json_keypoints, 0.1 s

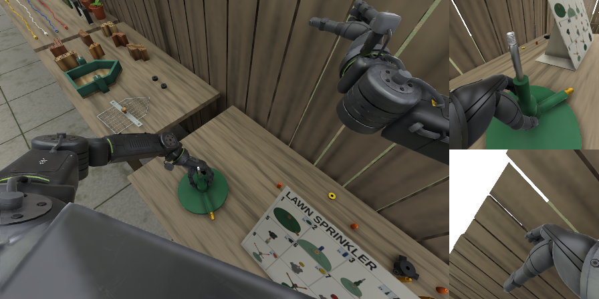R 568 -32 600, 68 73 1, 73 -68 5, 81, tips 13 -10 103, 18 89 104, 3 90 105, -11 90 102, -24 88 86. L 393 211 63, -43 -27 -86, -55 84 1, 45, tips 12 -10 105, 20 -68 106, 5 -68 105, -8 -34 50, -19 -33 45. Base. Camera 122 25 769, 52 18 -83, 33 -94 0
{"right": {"points": [485.7, -119.7, 599.0, 530.9, 2.3, 597.8, 604.3, -66.3, 602.7], "thumb": [12.5, -10.3, 103.3], "index": [17.8, 89.0, 104.3], "middle": [3.3, 89.6, 105.3], "ring": [-10.6, 89.9, 102.2], "little": [-23.6, 87.9, 85.7]}, "left": {"points": [445.5, 244.2, 165.5, 375.5, 238.5, 62.9, 411.0, 184.3, 62.2], "thumb": [12.3, -10.4, 104.6], "index": [20.3, -67.5, 105.6], "middle": [5.3, -68.1, 105.4], "ring": [-8.2, -33.6, 50.4], "little": [-18.5, -33.4, 45.5]}, "base": [0.0, 0.0, 0.000]}

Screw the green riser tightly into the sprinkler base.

{"right": {"points": [485.0, -119.4, 599.1, 530.3, 2.6, 598.0, 603.7, -66.1, 602.9]}, "left": {"points": [416.4, 270.0, 168.0, 362.7, 225.9, 64.9, 422.6, 200.7, 64.9], "thumb": [12.5, -10.6, 104.6], "index": [20.2, -68.0, 105.6], "middle": [5.3, -68.4, 105.3], "ring": [-8.2, -34.2, 53.3], "little": [-17.5, -32.4, 49.5]}}
